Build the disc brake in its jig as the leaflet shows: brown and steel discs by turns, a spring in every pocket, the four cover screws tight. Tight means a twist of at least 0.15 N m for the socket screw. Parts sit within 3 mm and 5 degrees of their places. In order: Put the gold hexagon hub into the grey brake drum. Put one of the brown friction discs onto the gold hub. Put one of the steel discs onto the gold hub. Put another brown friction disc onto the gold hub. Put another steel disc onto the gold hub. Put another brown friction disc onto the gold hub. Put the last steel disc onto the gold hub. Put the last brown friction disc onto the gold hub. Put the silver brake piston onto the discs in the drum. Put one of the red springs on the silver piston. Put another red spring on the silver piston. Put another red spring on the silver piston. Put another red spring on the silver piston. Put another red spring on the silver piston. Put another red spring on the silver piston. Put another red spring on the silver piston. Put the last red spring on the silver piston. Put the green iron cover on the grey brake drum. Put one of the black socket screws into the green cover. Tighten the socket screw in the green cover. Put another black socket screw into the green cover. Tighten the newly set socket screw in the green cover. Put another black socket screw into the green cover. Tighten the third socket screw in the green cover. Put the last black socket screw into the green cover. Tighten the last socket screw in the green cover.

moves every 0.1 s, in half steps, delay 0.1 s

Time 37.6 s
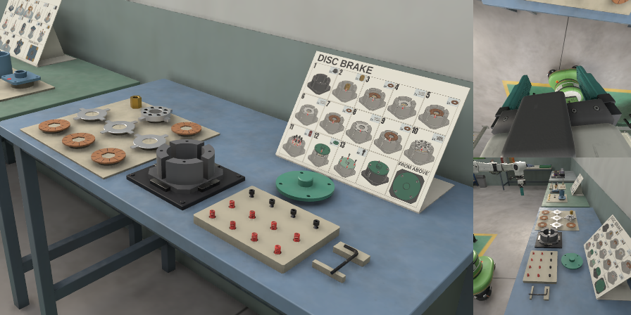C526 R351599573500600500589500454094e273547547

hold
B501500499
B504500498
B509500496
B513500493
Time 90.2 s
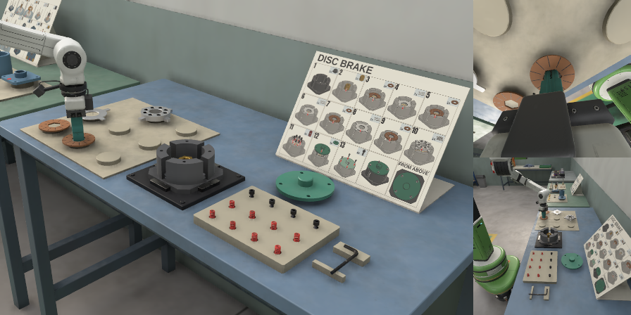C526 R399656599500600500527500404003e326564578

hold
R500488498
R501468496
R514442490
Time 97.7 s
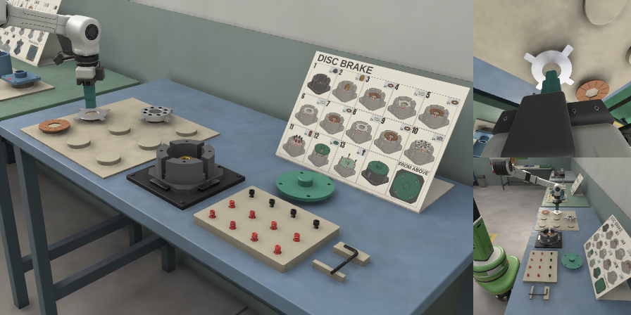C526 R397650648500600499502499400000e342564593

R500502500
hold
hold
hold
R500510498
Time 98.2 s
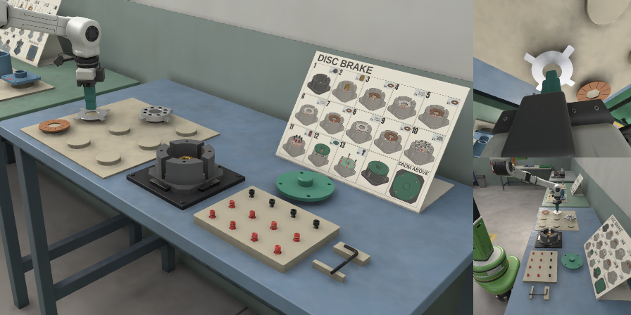C526 R397651648500600500502500400000e342564593

R500520498
R502522498
R502516500
R500508500
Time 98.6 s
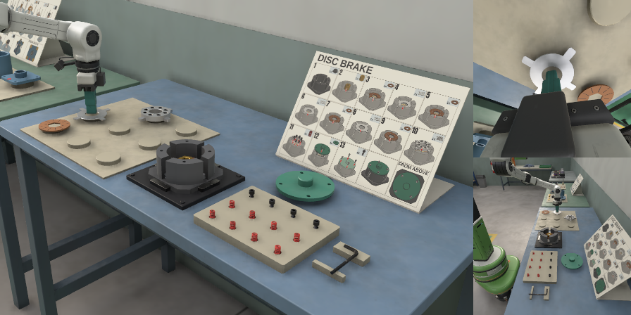C526 R398655648500600500502500400000e343566593

R498504500
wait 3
R500500500500500500516
hold
hold
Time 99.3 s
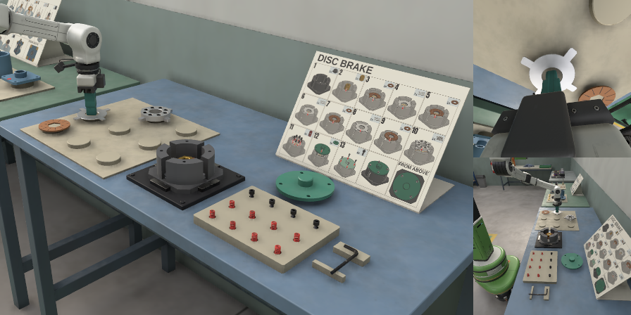C526 R397656648500600500502500400000e344567593

hold
hold
hold
hold
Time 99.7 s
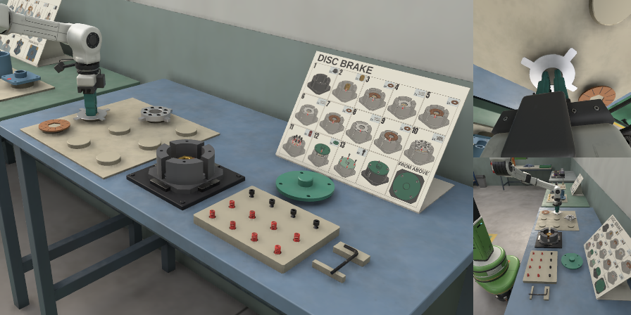C526 R397656648500600500502500400012e344567593

hold
R502488498e495486503
R503468496
R510442488
R523424472
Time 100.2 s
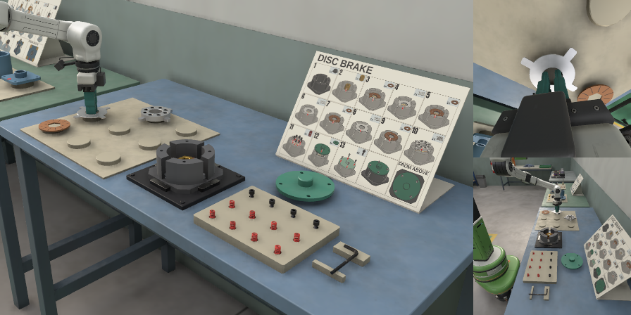C526 R398653648500600500502500400013e343565593

R539424452
R552438436e491468505
R562456426e503480509
R567472418e510492510
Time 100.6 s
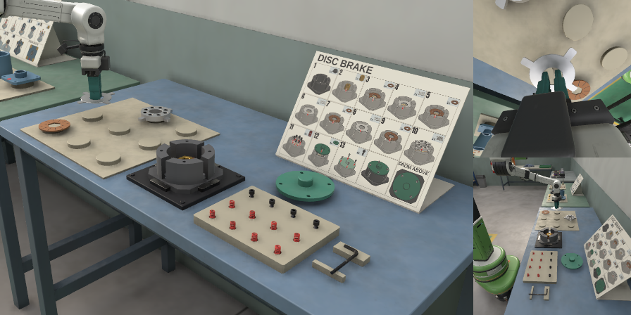C526 R405638638500600500502500400013e339558594

R570484415e518502513
R570490415
R570496415
R570498415
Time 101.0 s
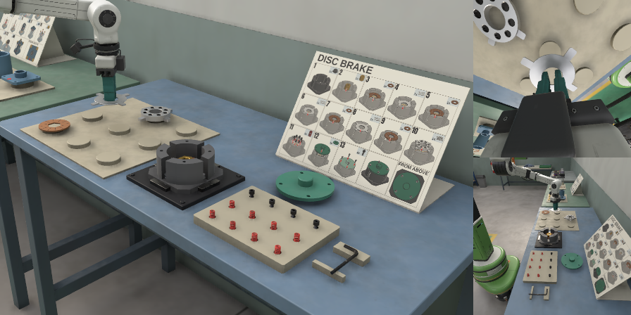C526 R420634621500600500502500400013e343558596

R570498415
R570500415
R570500415e565520524
R570498415
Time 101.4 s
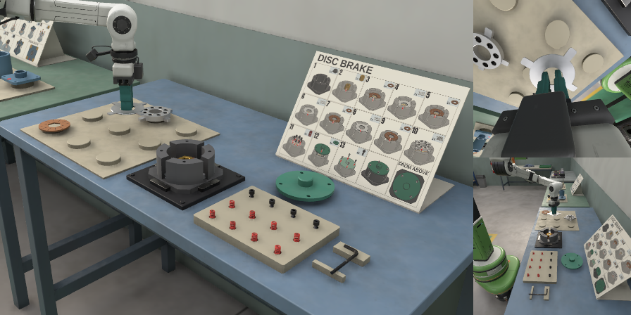C526 R434634603500600500502500400013e353563600

R569498417
R570498415
R570498415
R570498415
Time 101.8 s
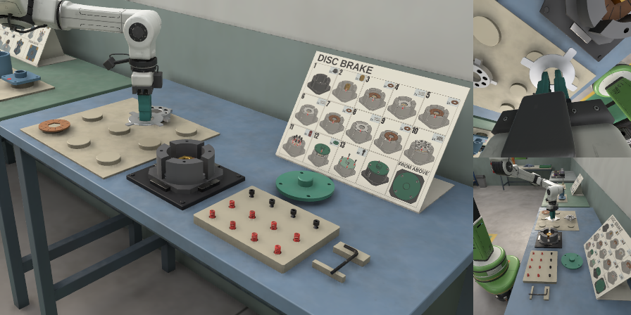C526 R449634585500600500502500400013e369569604

R570500415
R570502415e604526496
R569504417e603524490
R567508420e601524481
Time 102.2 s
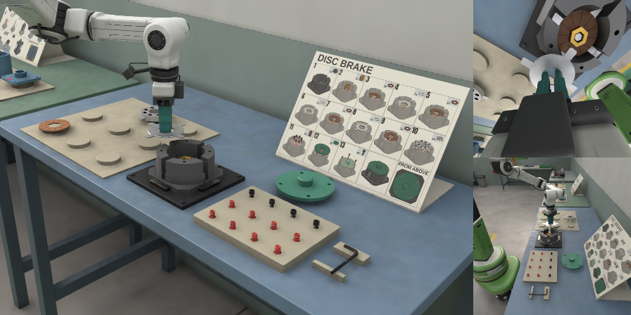C526 R464634567500600500502500400013e391575605

R552514434
R531520461
R513518484
R503510494
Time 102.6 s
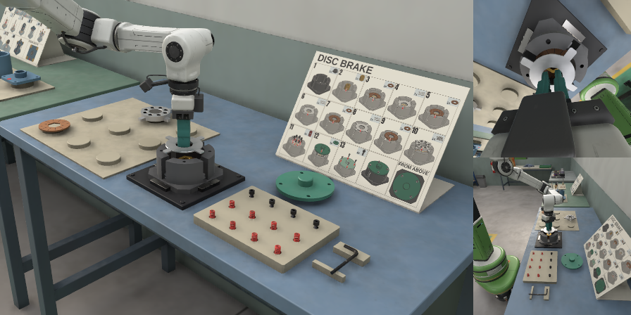C526 R475638554499600500502500400013e407580600

R501504496
R500500500
hold
hold
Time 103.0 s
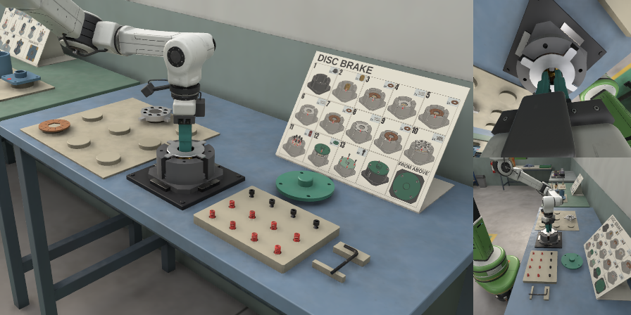C526 R476639553500600500502500400013e408581600

hold
R500502500500502500500
R500508500
R500508500500502500500
R500506500
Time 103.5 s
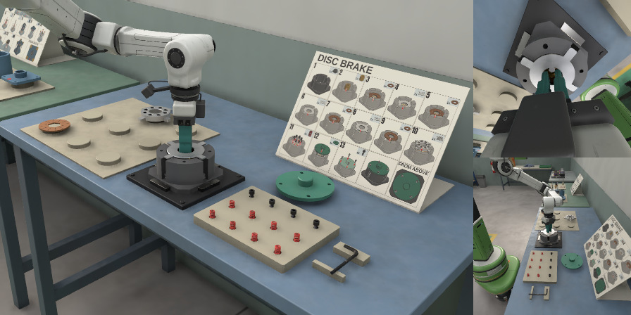C526 R476640553500600499501499400013e408581600

hold
hold
hold
R498502502
R498504502
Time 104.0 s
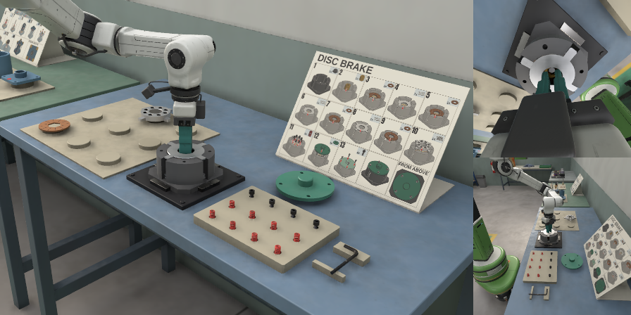C526 R476641553500600499501499400013e407581600

R498506500
hold
R500500500
hold
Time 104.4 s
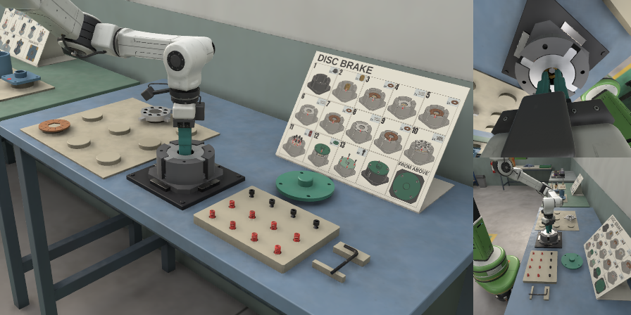C526 R476642553500600499501499400013e407582599

hold
R500508498
R500518498
R500520498
R500512500
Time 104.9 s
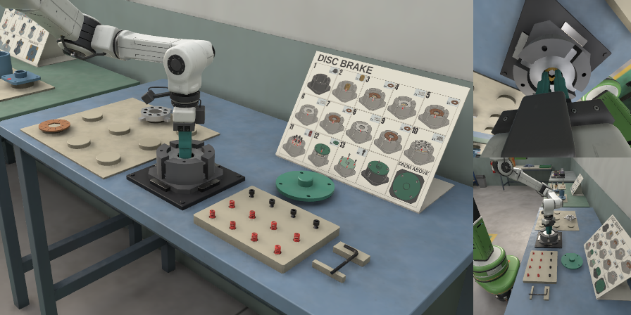C526 R476644553500600500501500400013e407583599

R500506500
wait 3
R500498500500500500494
R500498500500500500494
R500498500500500500494
hold
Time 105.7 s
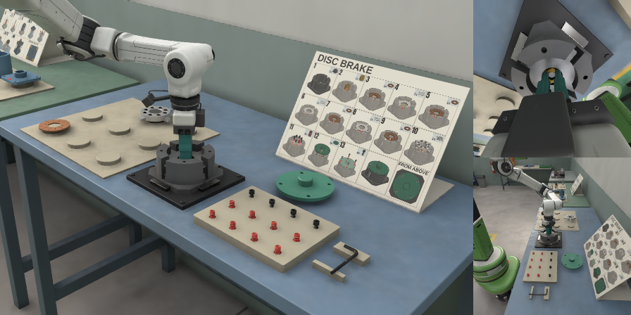C526 R476646553500600499501499400013e407583598

hold
R500498500500500500494
hold
hold
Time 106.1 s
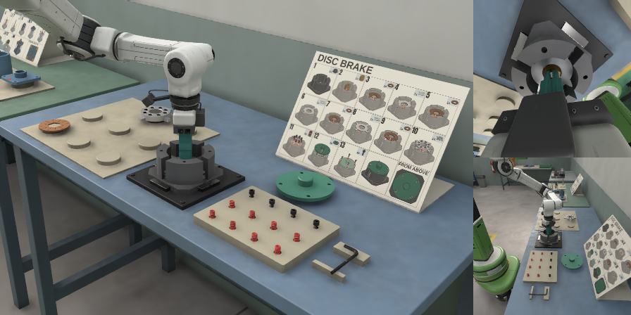C526 R476645553500600499501499400004e407583598

hold
hold
hold
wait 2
R498480502
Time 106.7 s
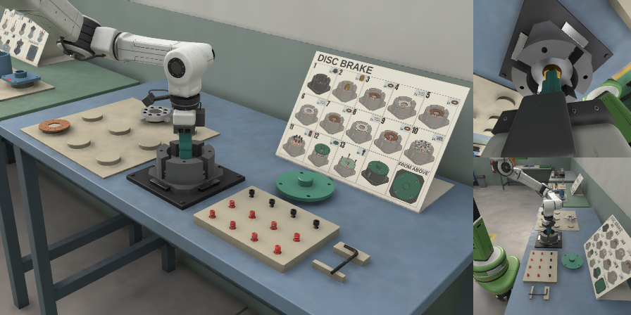C526 R476645553500600499501499400000e407583598

R491460507
R465452524500496500500
R436458544500494500500
R419470559500492500500e398468525
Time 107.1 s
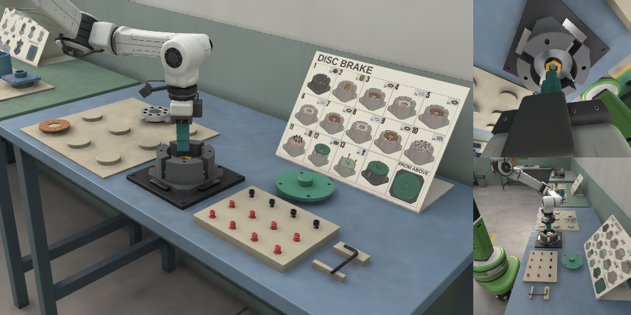C526 R473639555500600499502500400000e403581601

R412482562500492500500e390468515
R412490562500492500500e383470506
R410496561500490502500e383470496
R410498563500490502500e384466488
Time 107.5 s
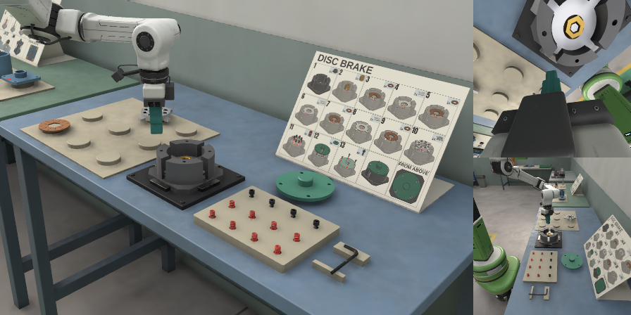C526 R455634568501600500508500400000e380574604

R412498564500490500500
R412500564500492500500
R410500561500492500500
R410500561500490502500
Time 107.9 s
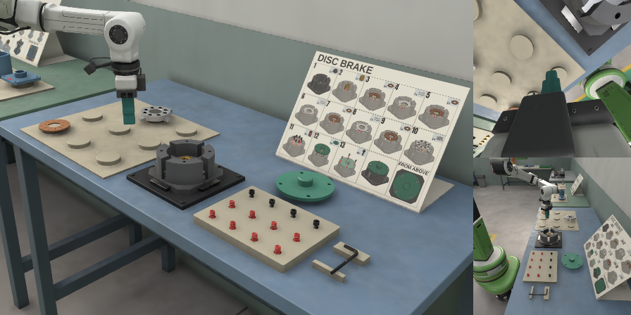C526 R436634581501600500514500401000e355567600

R412498564502490502500
R412500564502492500500
R410500563500492500500
R410500563500490500500e435466452
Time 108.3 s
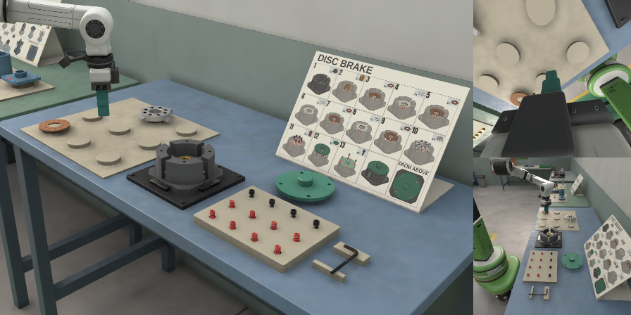C526 R417634595500600500521500402000e336560590

R412500564500490500500e445466456
R412504562500492500500
R412510562500492500500
R412518562500490500500
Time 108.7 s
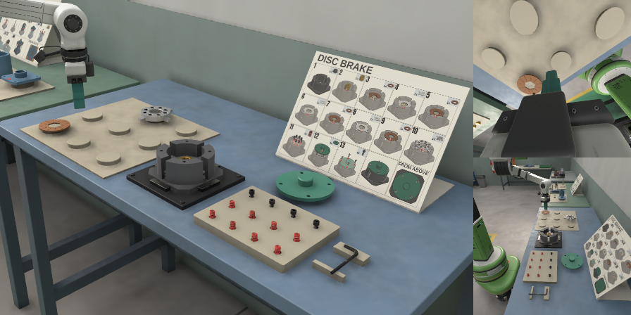C526 R398635608500600500527500404000e323553580

R416526560500490500500
R428544552502492500500
R442560541
R466556522502498502500e505522497
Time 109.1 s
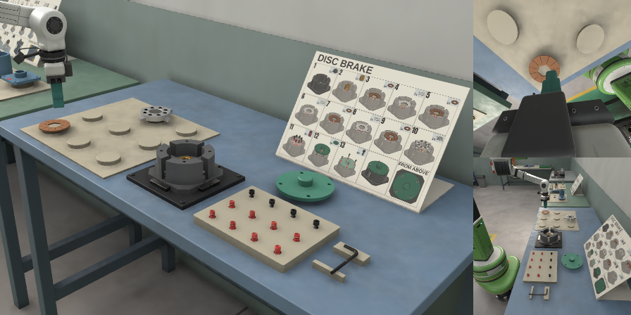C526 R380641620500600500534499406000e318554573

R486540508500498502500e508516503
R498522502e506510503
R500510500
R502504500
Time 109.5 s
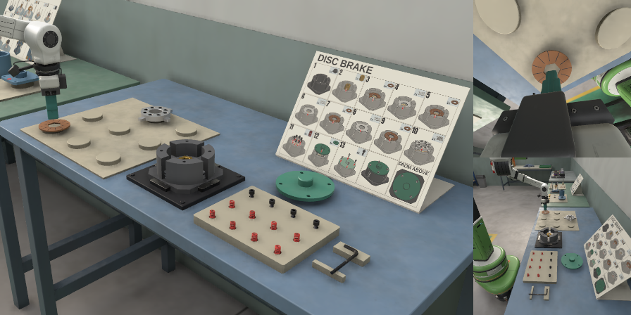C526 R376650623500600499535499406000e319558573

R502502500
hold
hold
R500510500
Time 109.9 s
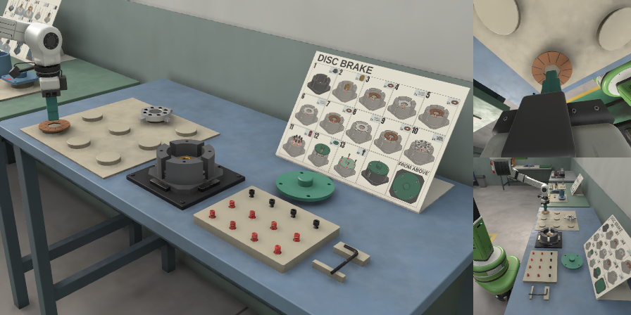C526 R376651624500600500535500406000e320559573

R502522500
R502522500
R500516500
R498510500
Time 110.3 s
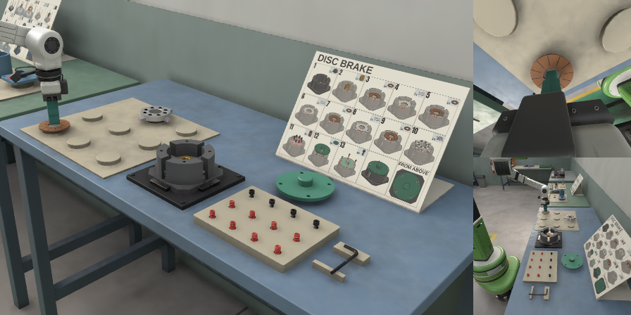C526 R376654624500600500535500406000e321561573

hold
R500500500
hold
hold
R500500500500500500514
R500500500500500500508
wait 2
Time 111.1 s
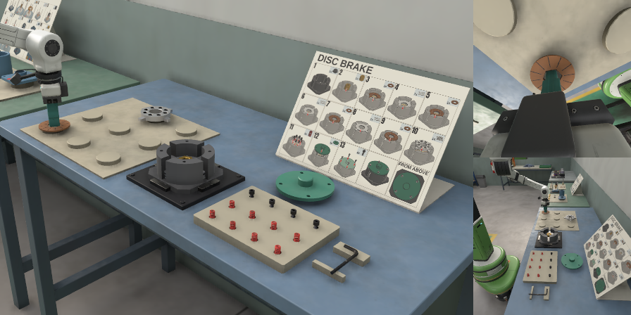C526 R376656624500600500535500406000e321562573

hold
hold
R500488498
R502468498
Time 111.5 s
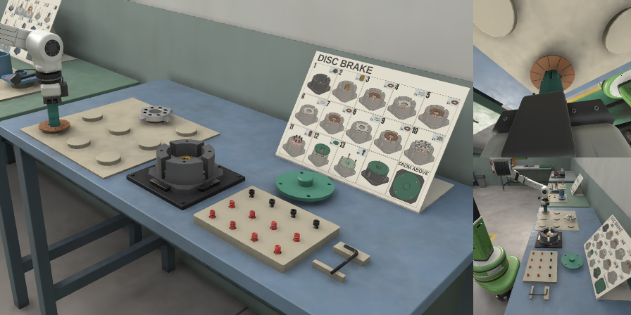C526 R376655624500600500535500406003e321562573

R514444492
R530424479
R549424464e494460511
R567438451500502500500e504468521
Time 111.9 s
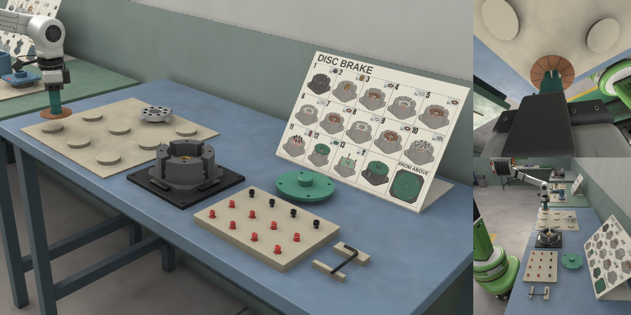C526 R380643621500600500535500406003e319556573

R581458443
R586472440500502500500
R588482438
R588490436500502500500
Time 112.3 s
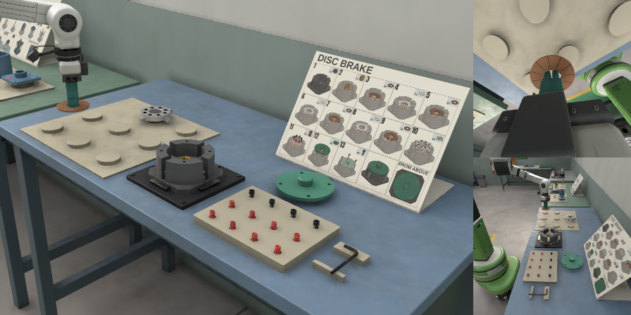C526 R397635609500600500534500406003e322553579

R588496436
R588498436498502500500e563532548
R588498436498504500500e571532549
R588500436e579534548
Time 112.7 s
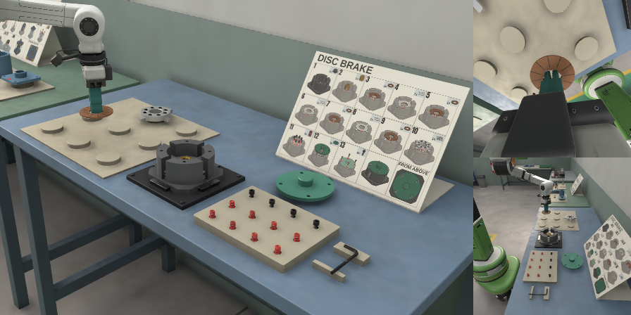C526 R416634595500600500532500405003e333559588

R590500437500502498500
R588498436
R589498434500502500500
R588500436
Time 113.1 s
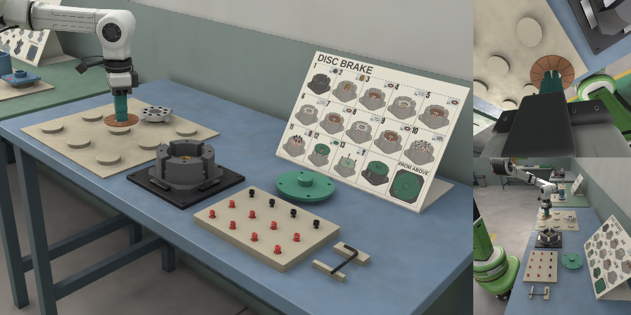C526 R435634582500600500531500405003e351567598

R588500436500502500500
R588498436
R588500436500502498500e619528507
R588502436
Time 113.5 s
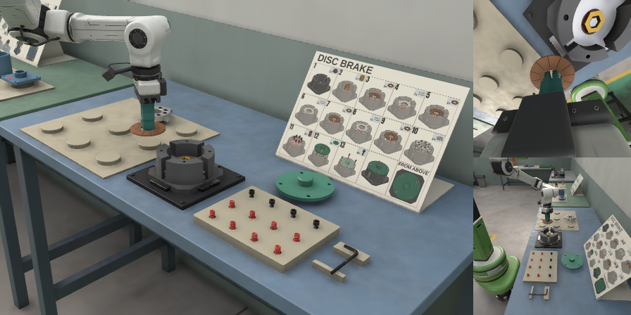C526 R454634568500600500530500405003e376576602

R588504438500502500500
R586508438
R567514451500502500500
R540520470500502498500
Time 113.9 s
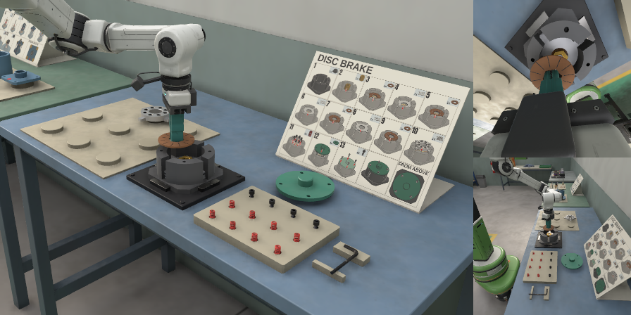C526 R472636555499600500529500404003e401582600

R516518489
R505510497
R502504500
R500500500
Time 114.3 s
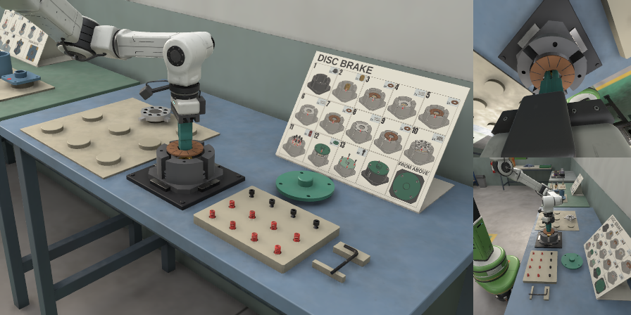C526 R476639553500600500528500404003e407584598

hold
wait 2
R502508500
R502520500500502500500
R502526500
